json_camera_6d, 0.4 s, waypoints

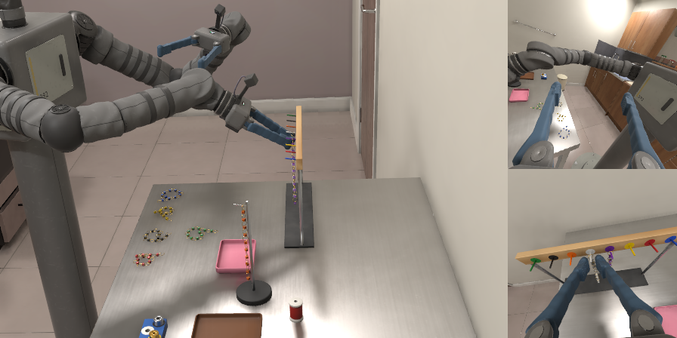R 83 -72 1644, 86 48 18, -6 45 -89, 13. L -196 -301 1807, -55 46 -69, -83 -35 43, 124. Camera 871, -6 -89 -44
{"right": {"position": [0.083, -0.072, 1.644], "rotation": [0.507, -0.757, -0.411, -0.059, 0.446, -0.893], "gripper": 0.013}, "left": {"position": [-0.196, -0.301, 1.807], "rotation": [0.044, -0.816, -0.577, -0.831, -0.351, 0.432], "gripper": 0.124}}

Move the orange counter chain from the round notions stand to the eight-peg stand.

{"right": {"position": [0.069, -0.071, 1.644], "rotation": [0.506, -0.759, -0.411, -0.059, 0.445, -0.894], "gripper": 0.013}, "left": {"position": [-0.196, -0.301, 1.807], "rotation": [0.044, -0.816, -0.577, -0.831, -0.351, 0.432], "gripper": 0.124}}
